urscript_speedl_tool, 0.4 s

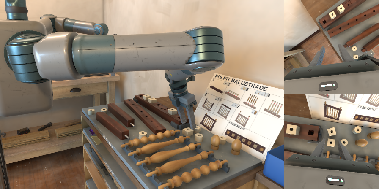R 224 422 918, 33 93 18, 49 -1 -87, 54. L -170 279 1317, 26 97 2, 8 0 -100, 60. Base. Camera 497, 1 30 95, 100 -3 0

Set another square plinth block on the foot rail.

speedl(in_tool([-0.017, -0.001, 0.041, 0.01, -0.01, 0.03]), a=5) # right
rq_move(147) # right
speedl(in_tool([0.000, 0.000, 0.000, 0.00, 0.00, 0.00]), a=5) # left
rq_move(136) # left
set_base([0.000, 0.000, 0.000])
